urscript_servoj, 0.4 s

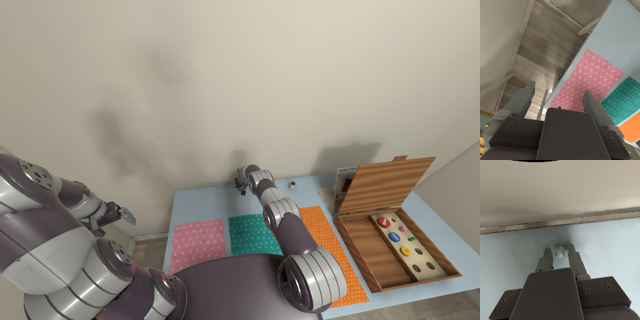R joints -9 96 -3 46 -2 31 6, 620 -105 24, 19 1 -98, 8 -100 0, 32. L joints 42 13 15 117 0 35 -22, 307 407 333, 1 0 -100, 34 -94 0, 94. Torso joints 854. Base. Camera 23 -9 931, 68 -9 -72, -14 -99 0
servoj([-0.1547, 1.6675, -0.0594, 0.7993, -0.0350, 0.5440, 0.1075]) # right
rq_move(168) # right
servoj([0.7261, 0.2209, 0.2628, 2.0343, 0.0044, 0.6158, -0.3845]) # left
rq_move(0) # left
set_torso([0.854])
set_base([0.000, 0.000, 0.0000])

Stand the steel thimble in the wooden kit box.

servoj([-0.1555, 1.6702, -0.0605, 0.7954, -0.0366, 0.5449, 0.1091]) # right
rq_move(179) # right
